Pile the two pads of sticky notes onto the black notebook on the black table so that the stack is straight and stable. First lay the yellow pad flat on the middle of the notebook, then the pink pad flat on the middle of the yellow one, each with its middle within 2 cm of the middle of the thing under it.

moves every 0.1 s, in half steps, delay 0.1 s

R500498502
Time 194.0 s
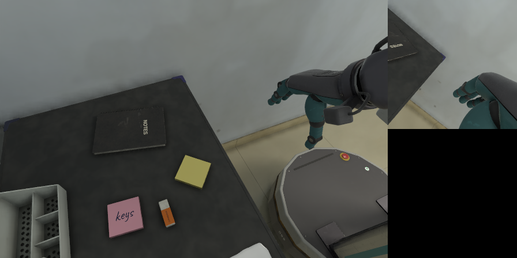C553 R548584318500600500462500592093t515490622i521603619m504605623r487605619l472601598e584539306

R492508503500496500500
R478520503500490500500
R462532503500482500500
R448544501498474500500
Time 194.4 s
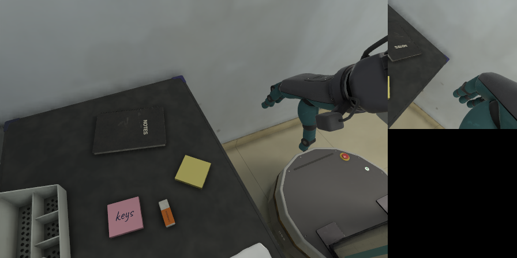C553 R545587318500600500457500590093t515490622i521603619m504605623r487605619l472601598e583541306

R438552503498468500500
R432552504500466502500
R430552502500464502500
R430552502498464502500
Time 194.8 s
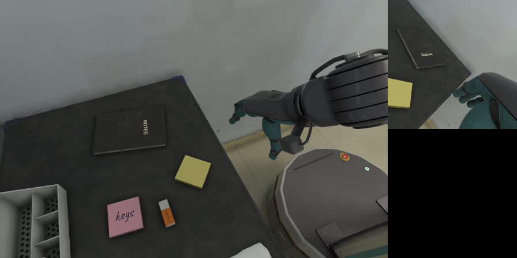C553 R531599318500600500437500577093t515490622i521603619m504605623r487605619l472601598e575549309

R428552502498464502500
R428550502498466502500
R428552502498466502500
R428556502500464502500
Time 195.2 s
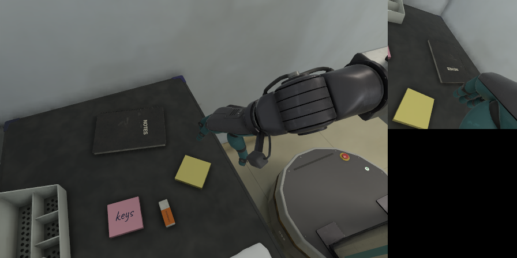C553 R514611318501600500418501558093t515490622i521603619m504605623r487605619l472601598e564559313

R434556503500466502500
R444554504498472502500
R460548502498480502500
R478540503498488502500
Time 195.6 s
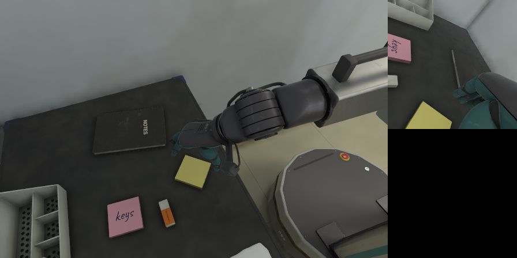C553 R501623318501600500407500537093t515490622i521603619m504605623r487605619l472602598e553569318

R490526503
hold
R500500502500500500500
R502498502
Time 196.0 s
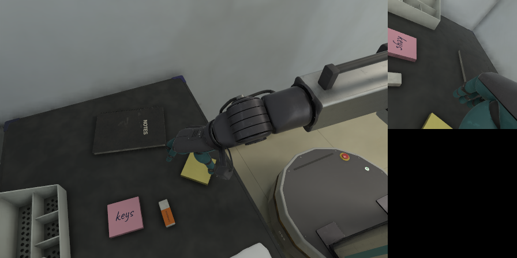C553 R498628318500600500406500534093t515490622i521603619m504605623r487605619l472602598e550575319

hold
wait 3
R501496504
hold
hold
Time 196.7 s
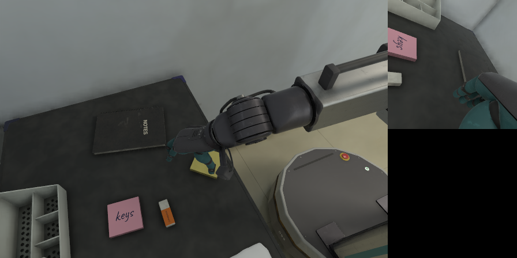C553 R499627318500600500406500534093t515490622i521603619m504605623r487605619l472602598e550574319

R503500504
R513500508
R525498517
R534498525
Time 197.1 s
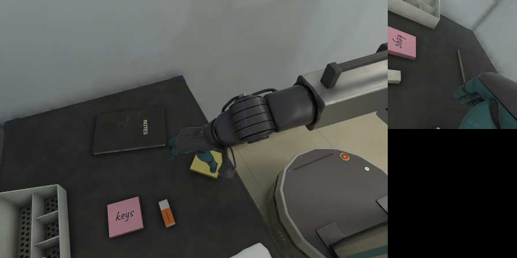C553 R500628319500600500406500534093t515490622i521603619m504605623r487605619l472602598e551574320

R539498531
R534498527
R523498519
R512498510
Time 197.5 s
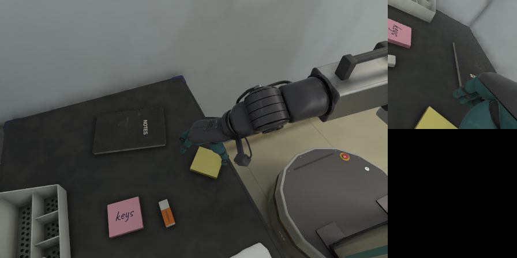C553 R508627324500600500406500534093t515490622i521603619m504605623r487605619l472602598e559574325

hold
hold
hold
R502500502
R504504499
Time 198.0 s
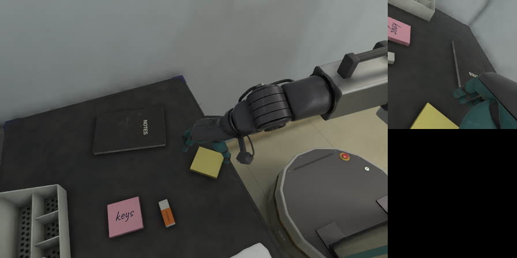C553 R508627325500600500406500534093t515490622i521603619m504605623r487605619l472602598e560574326

R506508499
R506508499
R506508499500502500500
R506508499
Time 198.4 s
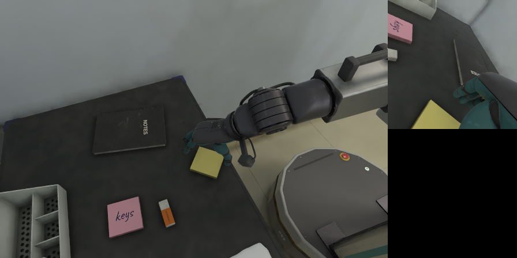C553 R509629324500600500406500534093t515490622i521603619m504605623r487605619l472602598e561575325

R508508499
R506508499
R502510500
R500510502
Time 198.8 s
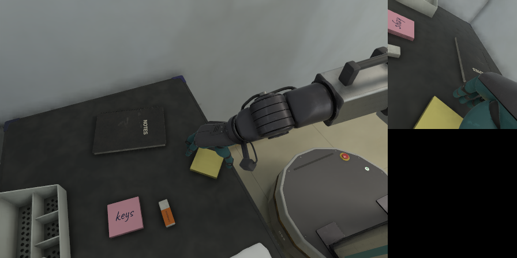C553 R511631324500600500406500535093t515490622i521603619m504605623r487605619l472602598e562577325

R501508504
R501508504
R500510502
R502508502
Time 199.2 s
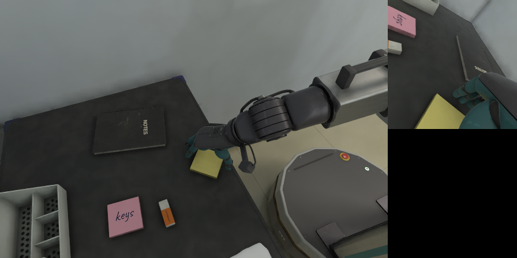C553 R510634324500600500406500535093t515490622i521603619m504605623r487605619l472602598e562579325

R502506502
R500506502
R500506502
R500506502
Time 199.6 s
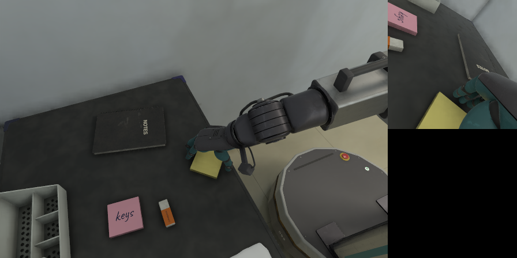C553 R510636324500600500406500535093t515490622i521603619m504605623r487605619l472602598e562581325

R500506502
R500506502
R500498502
hold
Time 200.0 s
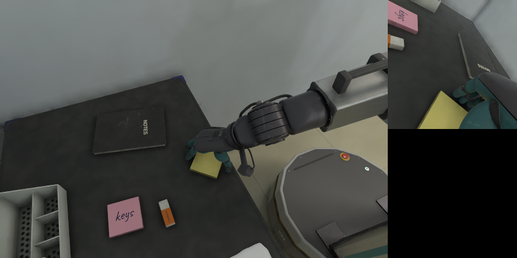C553 R510637324500600500406500535093t515490622i521603619m504605623r487605619l472602598e562582324

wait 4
Rt500501500i500499500m500499500r500499500
Rt500504500i500496501m500496500r500496500l500497502
Rt500508500i500494502m500492500r500493500l500495503
Rt500510500i500492502m500490500r500491500l500493504
R502500502t500511500i500493502m500489500r500490500l501492504
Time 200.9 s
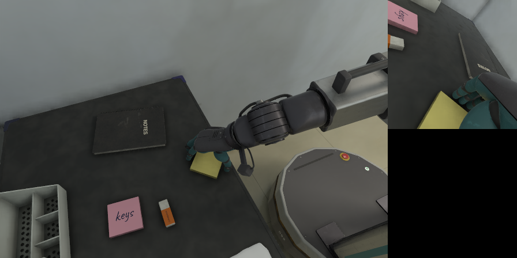C553 R510637324500600500406500535092t515494622i521600620m504601623r488601620l472599600e562582325

Rt500511500i500493502m500489500r500489500l501491503
Rt500505500i500492501m500495500r500496500l500496502
Rt500504500i500497500m500499500r500501500l500498501
Ri500501500m500499500r500501500l500499501
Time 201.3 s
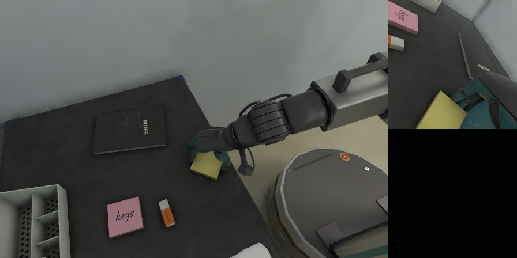C553 R510636324500600500406500535074t515502622i521592622m504591623r488591620l472589604e562582325

Rt501510500i500498500m500497500
Rt501515500i499493501m500495500r500499500
Ri499492501m500494500
Rt500517499i500489502m500491500l500499500
R500496502r500499500l500497501
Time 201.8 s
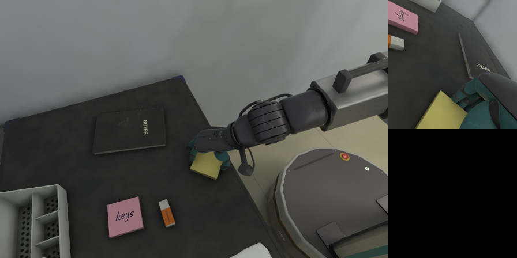C553 R511636324500600500406500535072t515504622i521591622m504591623r488592620l472588605e562581325

R501488504i500490501
R491474507500498502500r500499500
R478462513500494500500
R459462522500488500500
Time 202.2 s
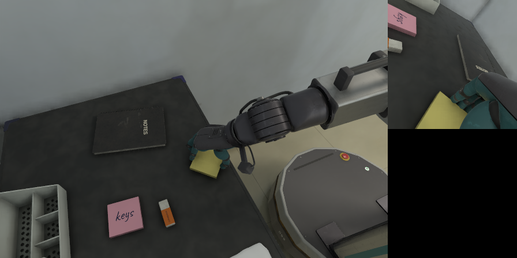C553 R510634324500600500406500534071t515504622i521590623m504590623r488591620l472585606e561579325

R440466531498484500500
R427474539498482500500
R419480542500480502500
R417488542500478502500
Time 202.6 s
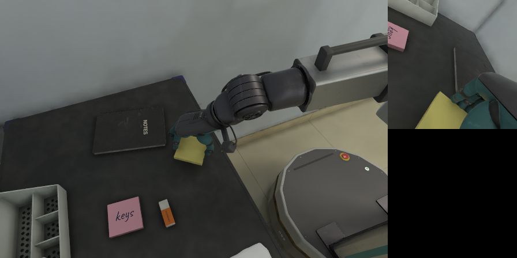C553 R497627330501600500403501524071t515504622i521590623m504590623r488591620l472585606e549573333

R415490544498478502500
R415494544498478502500
R415496544500478500500
R417500544500480500500
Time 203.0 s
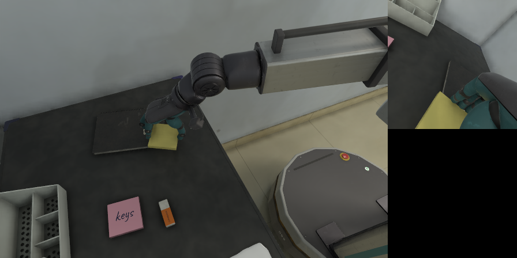C553 R478625339500600500400500507071t515504622i521590623m504590623r488591620l472585606e531572344

R417506544498480502500
R423510541498480502500
R434514534500482502500
R451518527500488502500
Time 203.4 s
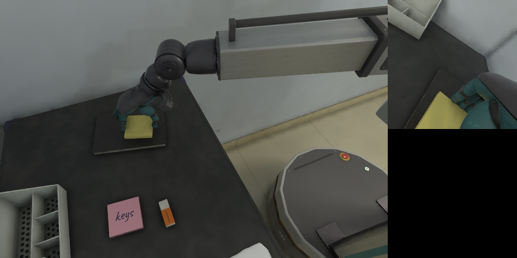C553 R460626348500600500400500491071t515504622i521590623m504590623r488591620l472585606e512573355

R470520516498492502500
R485512510
R495504505500500500500
hold
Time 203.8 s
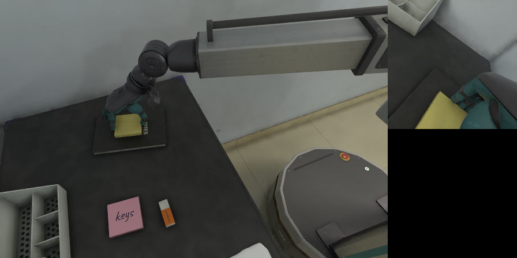C553 R452630352500600499401500484071t515504622i521590623m504590623r488591620l472585606e504577360

R502498502
hold
R503500506
R503504508500498500500
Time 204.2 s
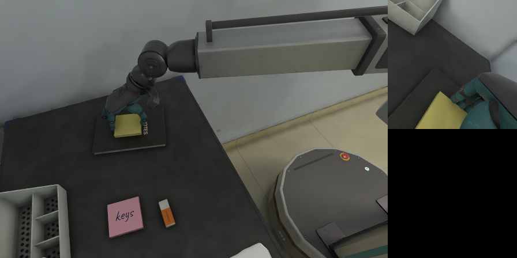C553 R452630352500600500401500484071t515504622i521590623m504590623r488591620l472585606e504577360

R503506510500496500500
R501508508
R501508504
R502508502
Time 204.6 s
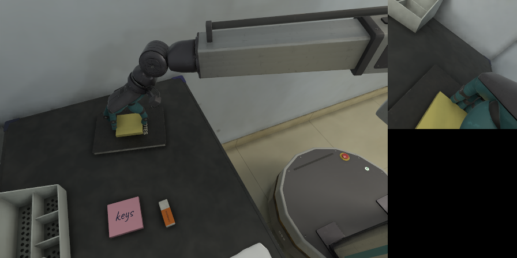C553 R452631353500600500402500482071t515504622i521590623m504590623r488591620l472585606e504579362

R502506502
R500506502
R500506500
R500498502
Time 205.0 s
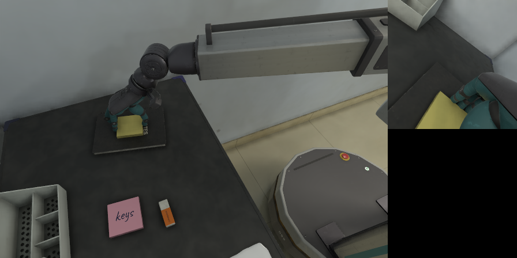C553 R452633353500600500402500482071t515504622i521590623m504590623r488591620l472585606e504580362

hold
hold
hold
hold
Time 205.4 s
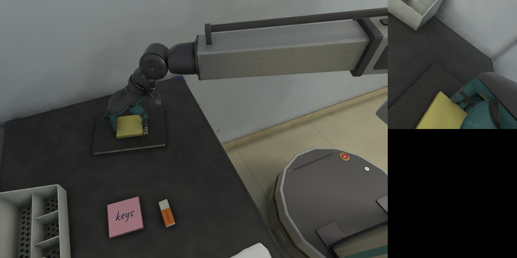C553 R452633353500600500402500482071t515504622i521590623m504590623r488591620l472585606e504580362

hold
Rt501514500i500493501m500494500r500499500
Rt500505500i500497500m500498500
Rt500499500i500501500m500501500r500501500
Rl500501500
R500496502t500499500m500501500r500502500
R500490502t500499500i500501500m500501500r500502500l500502499
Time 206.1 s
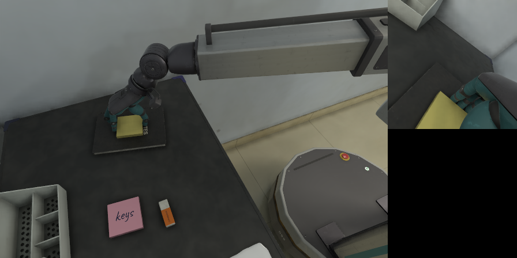C553 R452633353500600500402500482074t515502622i521592622m504592623r488592620l472585605e504580362

R502482502t500497500i500502500m500503500r500503500l500503499
R502474498t500494500i500506499m500506500r500506500l500507497
R502466486500498500500t500492500i500508498m500509500r500506500l500508497
R506460469t500491500i500509498m500510500r500508500l500511495
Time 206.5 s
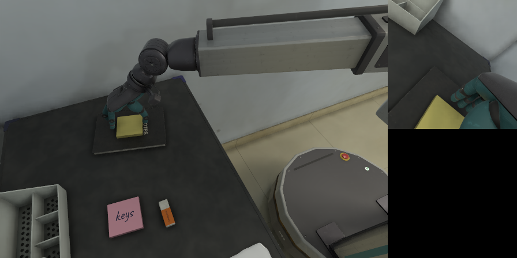C553 R452629352500600500402500482083t515498622i521596621m504596623r487597620l472591604e504577361

R508466446500498500500l499510495
R510476426500496500500
R512484411500494500500r500502500
R513490409r500502500
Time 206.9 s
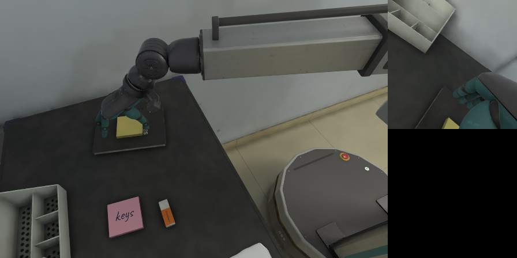C553 R454622339500600500402500480093t515490622i521603619m504605623r487603620l471602598e505571352

R513496407498496500500
R513500405498494500500
R513504405500494500500
R513508405500496500500
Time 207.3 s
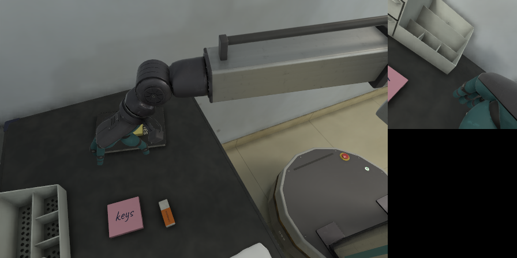C553 R457622317500600500403500476093t515490622i521603619m504605623r487605620l471602598e508570334

R513514405498496500500
R512516411498496500500
R511520422500496500500
R510526432500496500500
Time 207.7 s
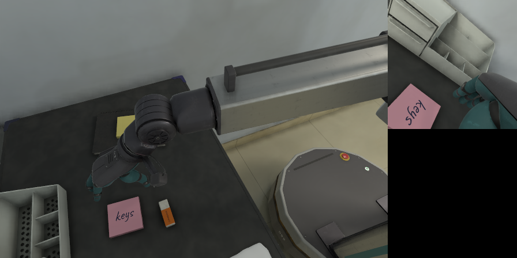C553 R460625297500600500404500473093t515490622i521603619m504605623r487605620l471602598e510573317

R508528454
R503524477
R501512492
R502502500
